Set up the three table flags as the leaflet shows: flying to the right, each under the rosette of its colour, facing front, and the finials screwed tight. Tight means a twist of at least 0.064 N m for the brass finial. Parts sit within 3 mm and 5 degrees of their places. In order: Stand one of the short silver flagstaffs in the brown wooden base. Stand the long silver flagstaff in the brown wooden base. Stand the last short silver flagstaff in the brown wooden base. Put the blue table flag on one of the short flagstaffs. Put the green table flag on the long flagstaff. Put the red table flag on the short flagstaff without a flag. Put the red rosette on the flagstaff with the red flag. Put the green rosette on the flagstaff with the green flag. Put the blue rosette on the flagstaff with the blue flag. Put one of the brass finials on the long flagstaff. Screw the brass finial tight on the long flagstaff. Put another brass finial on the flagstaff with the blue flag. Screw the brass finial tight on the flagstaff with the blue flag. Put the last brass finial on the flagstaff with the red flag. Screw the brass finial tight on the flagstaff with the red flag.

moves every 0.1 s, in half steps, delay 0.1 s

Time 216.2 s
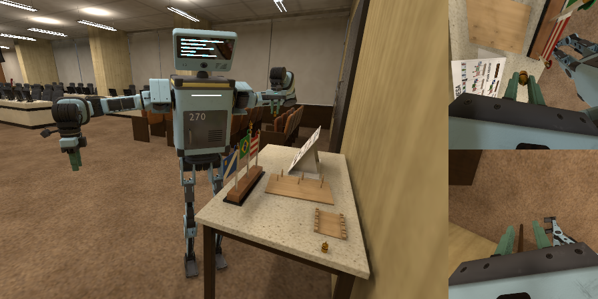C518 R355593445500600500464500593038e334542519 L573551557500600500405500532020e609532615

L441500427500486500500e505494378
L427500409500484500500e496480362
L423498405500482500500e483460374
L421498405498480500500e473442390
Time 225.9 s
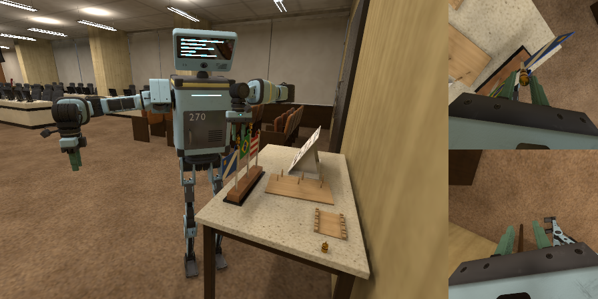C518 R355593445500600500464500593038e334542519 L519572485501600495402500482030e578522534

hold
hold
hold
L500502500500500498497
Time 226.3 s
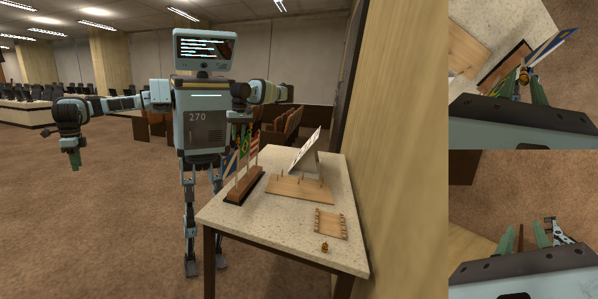C518 R355593445500600500464500593038e334542519 L518572485499600499402499482030e578523534

hold
hold
L500498500500500500497
hold
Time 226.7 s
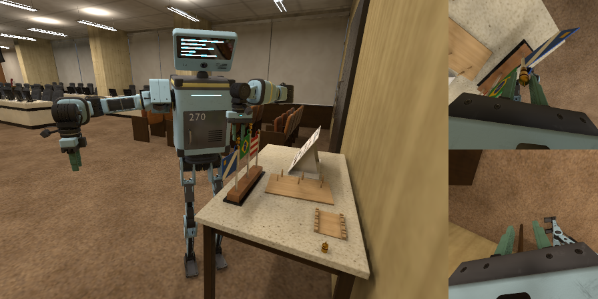C518 R355593445500600500464500593038e334542519 L518572485500600499402500482024e578523533

L500500500500500500497
hold
L500500500500500500497
hold
hold
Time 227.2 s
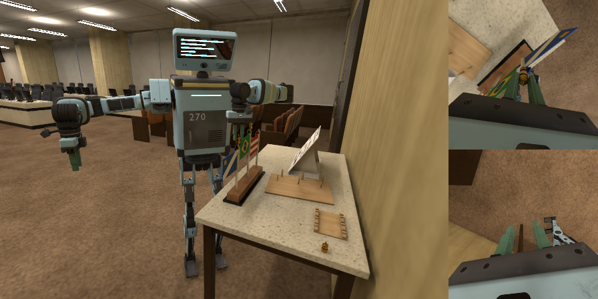C518 R355593445500600500464500593038e334542519 L518572485500600499402500482020e578523533

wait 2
L500500500500544500500
L500500500500590500500
L502500500500606500500
L500500500500608500500
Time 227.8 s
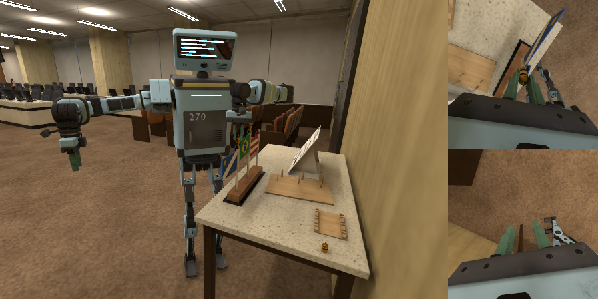C518 R355593445500600500464500593038e334542519 L519572485500600499406500533020e578524533

L500500500500608498500
L500500500500608498500
L500500500500606500500e500500500
L500500500500608500500
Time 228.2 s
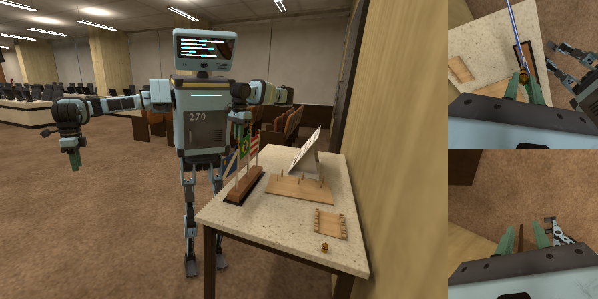C518 R355593445500600500464500593038e334542519 L519572485500600500450500586020e578526533

L500500500500608500500
L500500500500608500500
L500500500500608498500
L500500500500608498500
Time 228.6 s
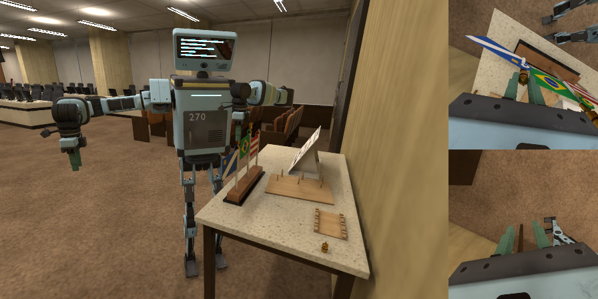C518 R355593445500600500464500593038e334542519 L519572485500600500537500593020e578527533

L500498500500608500500
L500498500500608500500
L500498500500608500500
L500498500500608498500
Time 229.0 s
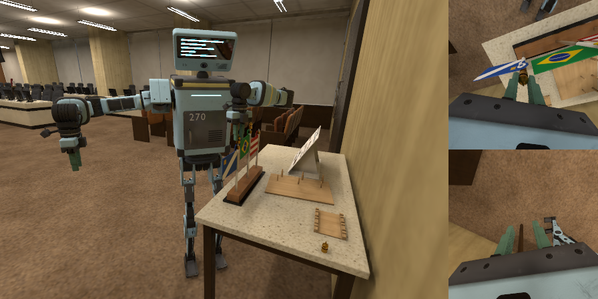C518 R355593445500600500464500593038e334542519 L519572485500600500593500538020e578529533

L500498500500608498500e500498502
L500500502500606500500
L502500500500608500500
L502500500500602498500
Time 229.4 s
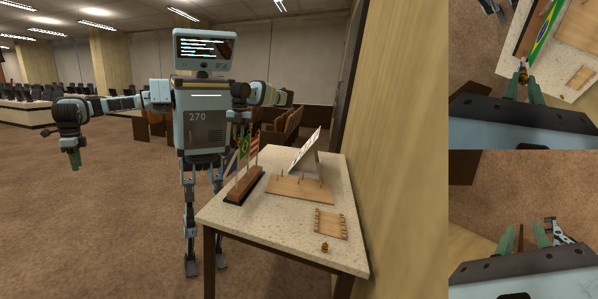C518 R355593445500600500464500593038e334542519 L519572485500600500595500469020e578529533

L500500500500562498500
L498500500500522500500
hold
hold
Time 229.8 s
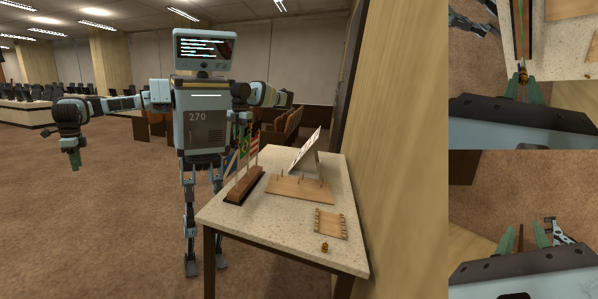C518 R355593445500600500464500593038e334543519 L519572485500600500576500435020e577530533

L502498502500500500509
hold
L500498500
hold
L500502500500490500500
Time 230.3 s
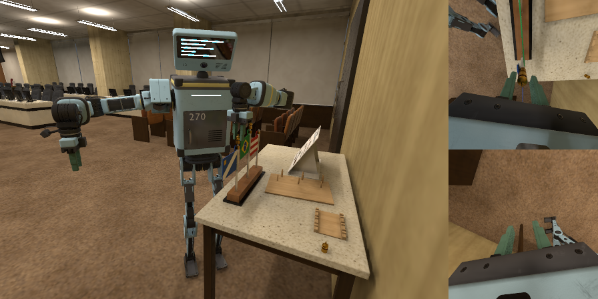C518 R355593445500600500464500593038e334543519 L519572485500600499576500435029e578530533

L500502500500450500500
L500500500500408500500
L500500500500388500500
L500500500500384500500e500490502
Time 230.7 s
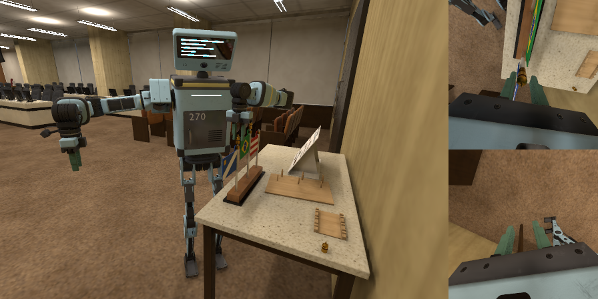C518 R355593445500600500464500593038e334543519 L519572485500600499597500476029e578529533

L500500500500382502500
L500498500500384502500
L500502500500384502500
L500500500500384500500
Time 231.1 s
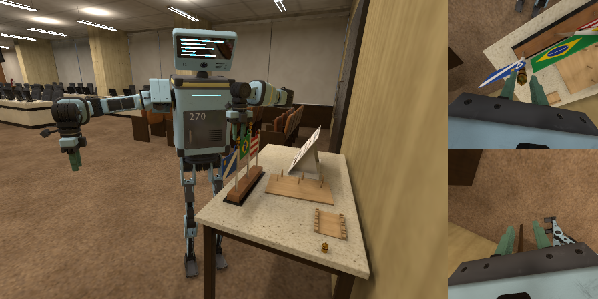C518 R355593445500600500464500593038e334543519 L519572485500600500581500559029e578528533

L500500500500384500500e502488500
L500500500500382502500
L500500500500384502500
L500498500500384500500
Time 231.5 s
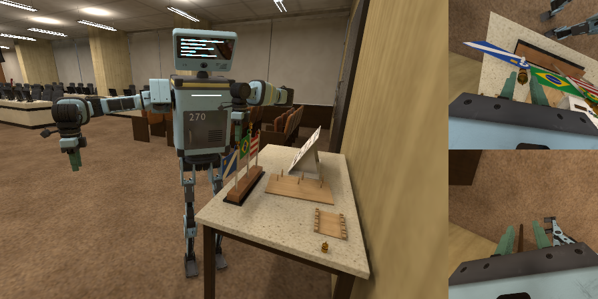C518 R355593445500600500464500593038e334543518 L519572485500600500517500599029e578527533

L500500500500384500500
L500500500500384502500
L500500500500384502500
L500500500500382500500e498486502
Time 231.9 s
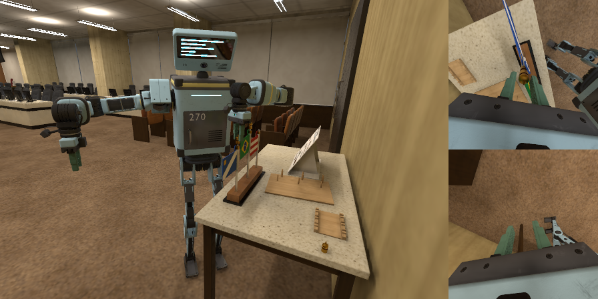C518 R355593445500600500464500593038e334542519 L519572485500600500436500577029e578525533

L500500500500382500500
L500500500500384500500
L500502500500384502500
L500500500500382500500
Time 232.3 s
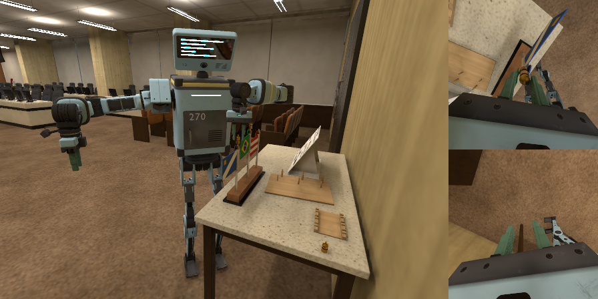C518 R355593445500600500464500593038e334543519 L519572485500600500400500500029e578523534

L500500500500384500500
L500500500500390500497e498486502
L500500500500432500500
L500500500500474500497
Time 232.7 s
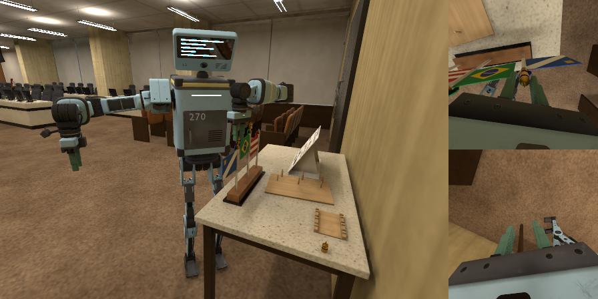C518 R355593445500600500464500593038e334543519 L519572485500600499439500421026e578520534

hold
L500500500500502500497
L500500500500502500500
L500500500500500500497
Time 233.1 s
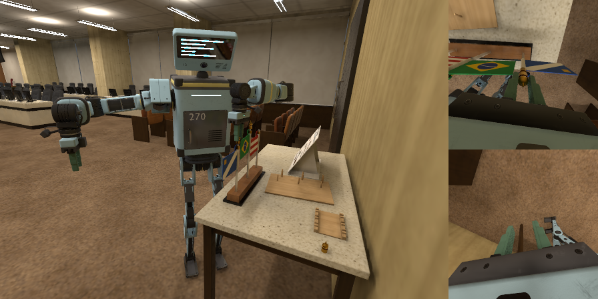C518 R355593445500600500464500593038e334543519 L519572485500600499442500418021e578521534

hold
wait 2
L500500500500548500500
L500500500500598500500
L500500500500616500500
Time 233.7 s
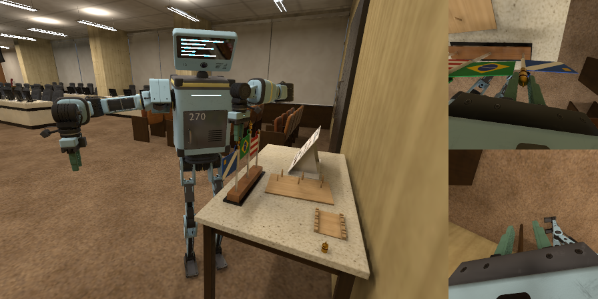C518 R355593445500600500464500593038e334543519 L519572485500600499432500426020e578521534

L500500500500616500500
L500500500500616500500
L500500500500618498500
L500500500500618498500
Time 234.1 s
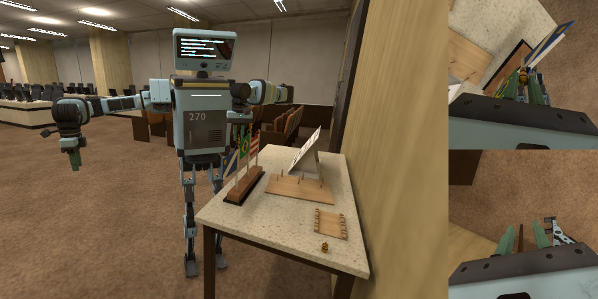C518 R355593445500600500464500593038e334543519 L519572485500600500401500515020e578525533

L500500500500616500500e500502498
L500500500500616500500
L500500500500616498500
L500500500500616498500
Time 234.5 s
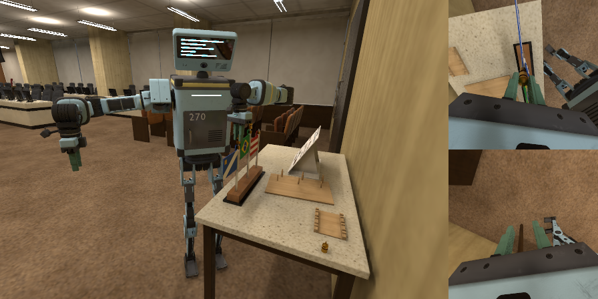C518 R355593445500600500464500593038e334543519 L519572485500600500439500580020e578525533

L500500500500616500500
L500500500500616500500
L500500500500618500500
L500500500500618500500
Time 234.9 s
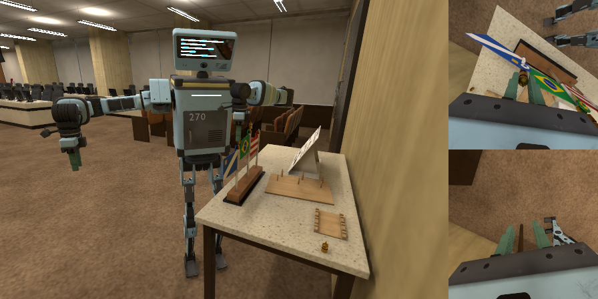C518 R355593445500600500464500593038e334542519 L519572485500600500532500595020e578528533

L500500500500618500500e500500500
L500500500500616498500
L500500500500616498500
L500500500500618500500
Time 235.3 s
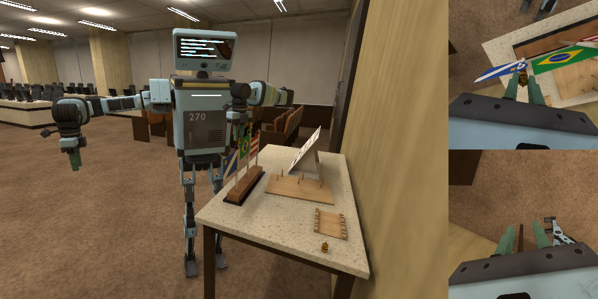C518 R355593445500600500464500593038e334542519 L519572485500600500589500546020e578528533

L502500500500618500500
L502500500500616498500
L500500500500608498500
L498500500500570500500
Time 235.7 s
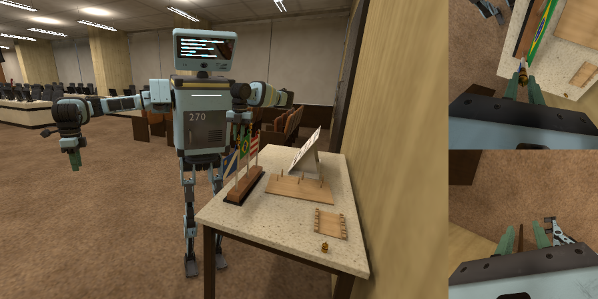C518 R355593445500600500464500593038e334542519 L519573485500600500592500462020e578530533

L500500500
L500500500500504500500
hold
L500500500500500500509
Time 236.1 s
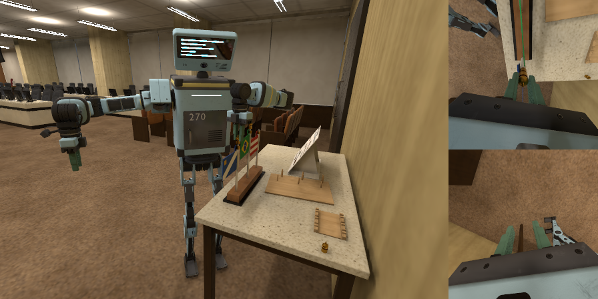C518 R355593445500600500464500593038e334542519 L519573485500600500576500435020e578530532

hold
hold
hold
L500500500500492500500
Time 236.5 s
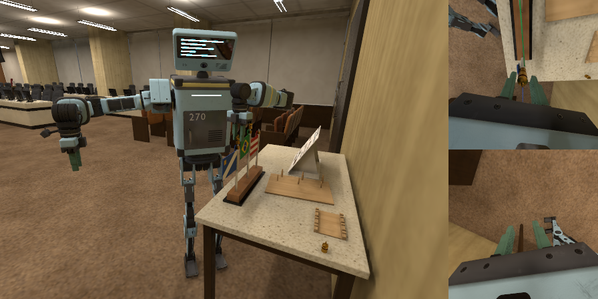C518 R355593445500600500464500593038e334542519 L519573485500600500576500435029e578530533

L500500500500452500500
L500500500500408500500
L500500500500386500500e500488502
L500500500500384500500
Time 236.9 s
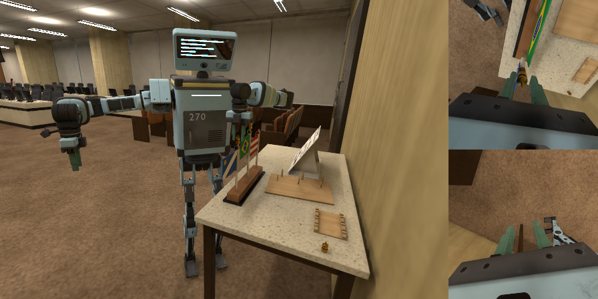C518 R355593445500600500464500593038e334542519 L519573485500600500599500487029e578529533

L500498500500384502500
L500500500500384502500
L500500500500384500500
L500500500500382500500
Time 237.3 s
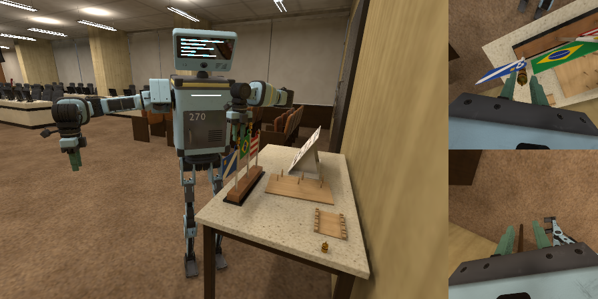C518 R355593445500600500464500593038e334543519 L519572485500600500574500567029e578528533

L500500500500384502500
L500500500500382502500e502488502
L500500500500384500500
L500498500500384500500
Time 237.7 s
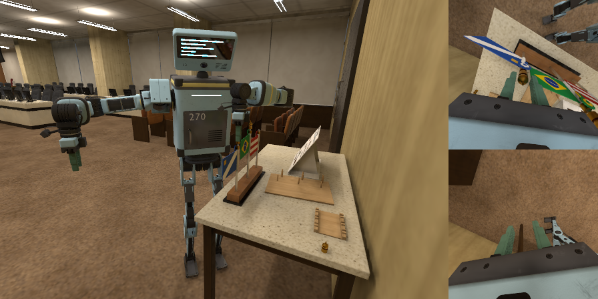C518 R355593445500600500464500593038e334543519 L519572485500600500506500600029e578527533

L500498500500384502500
L500500500500384502500
L500500500500384500500
L500500500500382500500
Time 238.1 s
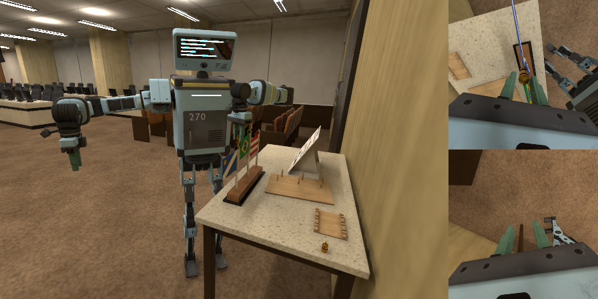C518 R355593445500600500464500593038e334542519 L519572485500600500420500561029e578525533

L500500500500384500500
L500500502500384500500e500486502
L500500500500384500500
L500500500500384502500
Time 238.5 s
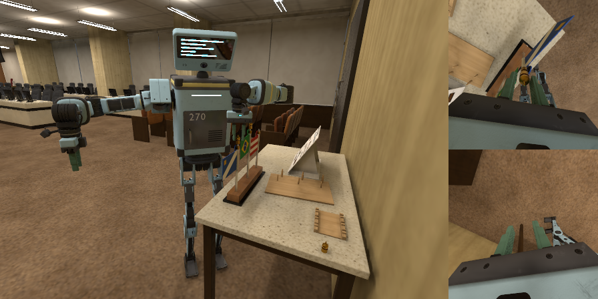C518 R355593445500600500464500593038e334542519 L519572485500600499402500479029e578523534

L500500500500384502500
L500500500500392500497
L500500500500430500500
L500500500500474500497
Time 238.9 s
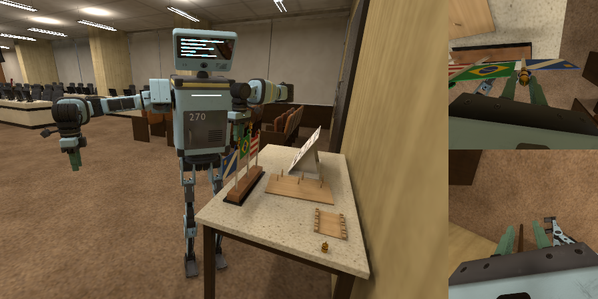C518 R355593445500600500464500593038e334542519 L519572485500600500439500421026e578522534

hold
L500500500500502500497
hold
L500500500500500500497
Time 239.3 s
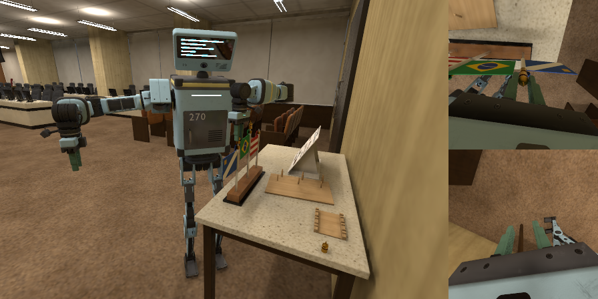C518 R355593445500600500464500593038e334542519 L519572485500600499443500418020e578521534

hold
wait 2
L500500500500548500500
L500500500500598500500e500502500
L500500500500614500500
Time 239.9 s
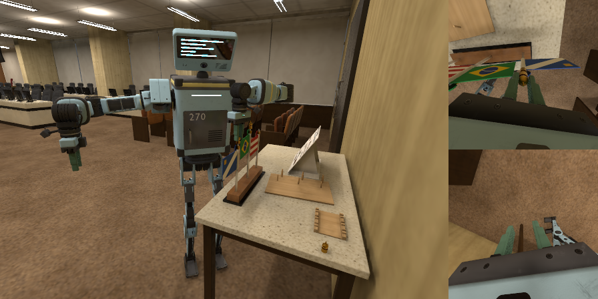C518 R355593445500600500464500593038e334542519 L519572485500600500418500443019e578522534

L500500500500616498500
L500500500500618498500
L500500500500616500500
L500500500500618500500
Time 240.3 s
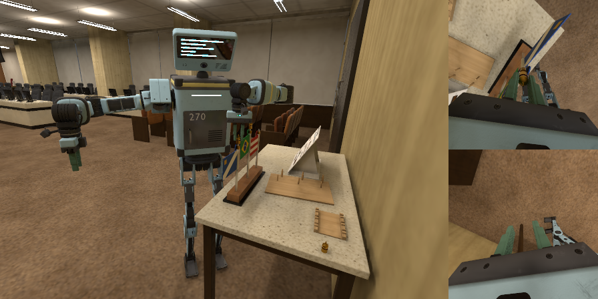C518 R355593445500600500464500593038e334542519 L519572485500600500403500526019e578524533

L500500500500616500500
L500500500500616498500
L500500500500616498500
L500500500500616500500
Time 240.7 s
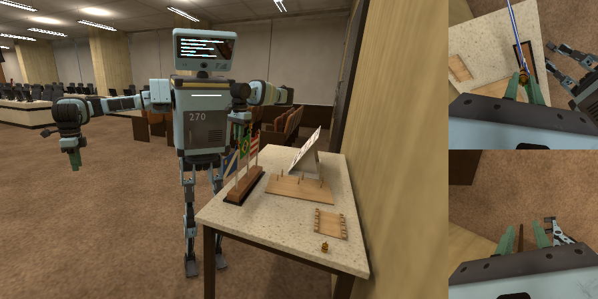C518 R355593445500600500464500593038e334542519 L519572485500600500448500586019e578526533

L500500500500616500500e500500500
L500500500500616500500
L500500500500618500500
L500500500500616500500
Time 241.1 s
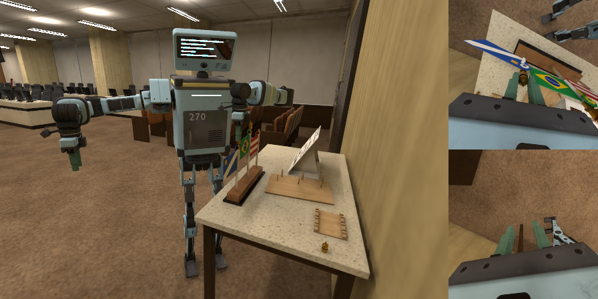C518 R355593445500600500464500593038e334542519 L519572485500600500532500595019e578527533

L500500500500616498500
L500500500500616498500
L500500500500618500500
L500500500500616500500
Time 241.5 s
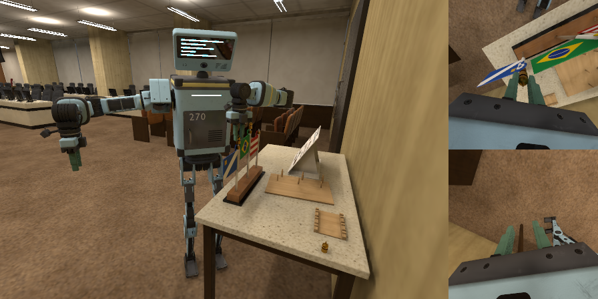C518 R355593445500600500464500593038e334542519 L519572485500600500597500526019e578529533

L500500500500616498500
L500500500500618498500e500498500
L500500500500610500500
L502500500500568500500
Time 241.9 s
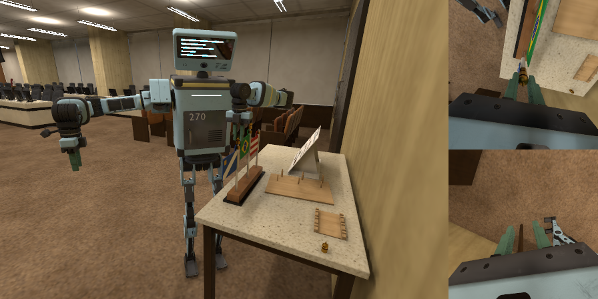C518 R355593445500600500464500593038e334542519 L519573485500600500583500444019e578530533

L500500500500524500500
hold
hold
hold
hold
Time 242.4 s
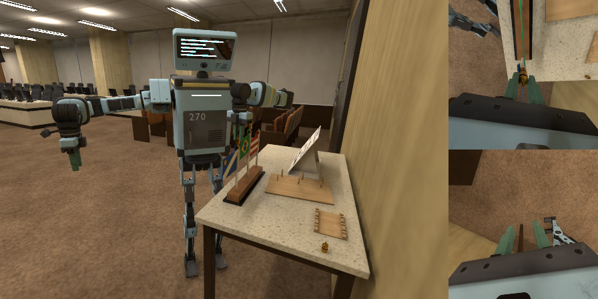C518 R355593445500600500464500593038e334542519 L519573485500600500577500436020e578530533

L500500500500500500509
hold
hold
hold
L500500500500474500500
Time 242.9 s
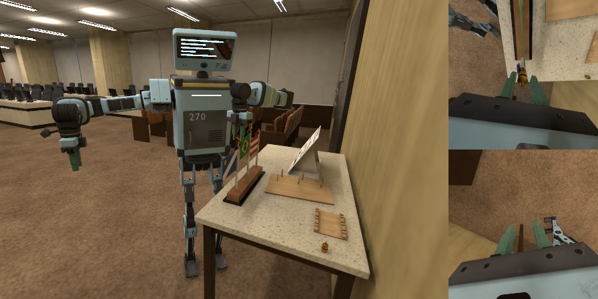C518 R355593445500600500464500593038e334542519 L519573485500600500577500436029e578530533

L500500500500428500500
L500500500500396500500
L500500500500384500500
L500500500500384500500
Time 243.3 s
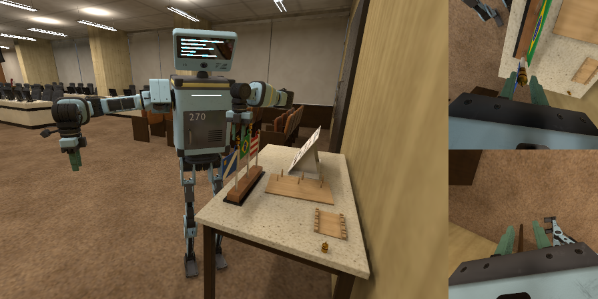C518 R355593445500600500464500593038e334542519 L519573485500600500599500487029e578529533

L500500500500384502500
L500498500500384502500e502490502
L500498500500382500500
L500500500500382500500
